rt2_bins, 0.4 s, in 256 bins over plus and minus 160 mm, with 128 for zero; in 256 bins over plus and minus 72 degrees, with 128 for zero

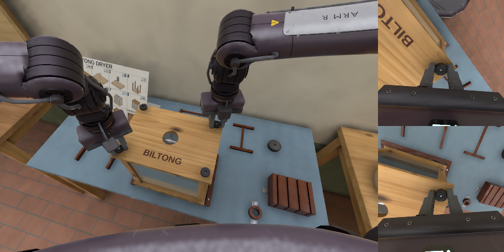R 447 -115 302, 0 0 -100, 4 -100 0, 25. L 378 182 302, 0 0 -100, -45 89 0, 25. Base. Head -4 54. Camera 129 -5 740, 58 -4 -81, -7 -100 0

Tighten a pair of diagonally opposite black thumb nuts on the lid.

0 128 128 128 128 128 48 255 128 128 128 128 128 48 255 128 128 128 128 128
